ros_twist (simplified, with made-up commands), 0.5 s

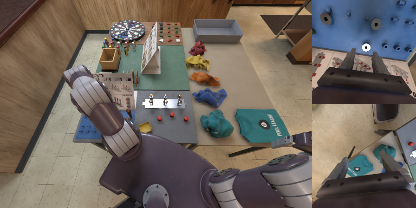R 323 -432 360, 0 0 -100, 0 100 0, 94. L 233 550 72, 0 0 -100, -40 92 0, 50. Base. Head 25 60. Camera 2 29 918, 45 21 -87, 42 -91 0

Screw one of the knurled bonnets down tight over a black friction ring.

right_twist: {linear: {x: 0.000, y: 0.000, z: 0.000}, angular: {x: 0.00, y: 0.00, z: 0.00}}
right_gripper: {position: 0.094}
left_twist: {linear: {x: -0.007, y: 0.009, z: -0.010}, angular: {x: 0.00, y: 0.01, z: 0.01}}
left_gripper: {position: 0.050}
cmd_vel: {linear: {x: 0.000, y: 0.000}, angular: {z: 0.000}}
head: {pan: 0.00, tilt: 0.00}
